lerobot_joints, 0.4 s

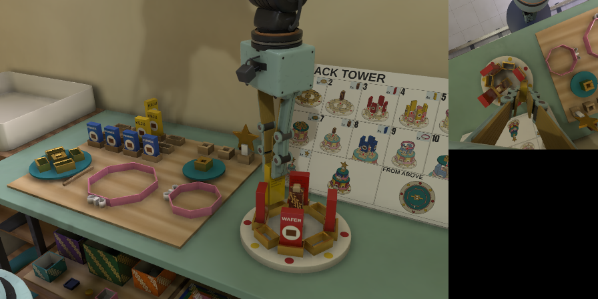R joints 29 22 122 0 36 1, 556 -289 136, 0 0 -100, 50 87 0, 17. Torso joints 19. Camera -140 -580 551, 77 45 -45, 49 -87 -4
{"j1.pos": 28.7, "j2.pos": 22.4, "j3.pos": 122.0, "j4.pos": -0.2, "j5.pos": 35.6, "j6.pos": 1.4, "grip.pos": 10, "t1.pos": 18.6}

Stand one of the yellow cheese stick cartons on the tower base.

{"j1.pos": 28.8, "j2.pos": 23.0, "j3.pos": 122.3, "j4.pos": 0.1, "j5.pos": 34.6, "j6.pos": 1.2, "grip.pos": 7, "t1.pos": 18.6}
